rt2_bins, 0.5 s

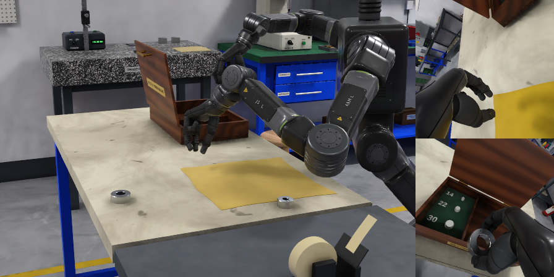R 428 -198 151, -7 16 -99, 92 38 0, 48, tips 15 14 124, 24 77 125, 6 77 125, -10 43 56, -22 42 51. L 464 283 67, 17 26 -95, -82 58 1, 23, tips 15 -28 126, 25 -64 128, 7 -67 127, -10 -41 62, -22 -40 57. Base. Camera 228 1769 535, 14 -95 -28, -99 -14 0

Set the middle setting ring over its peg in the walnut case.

0 140 164 117 129 129 195 166 128 128 128 128 128 128 128 128 128 128 128 128 128 128 128 176 204 127 106 146 187 57 128 135 127 126 120 126 127 124 127 128 127 130 128 128 128 128 128 128
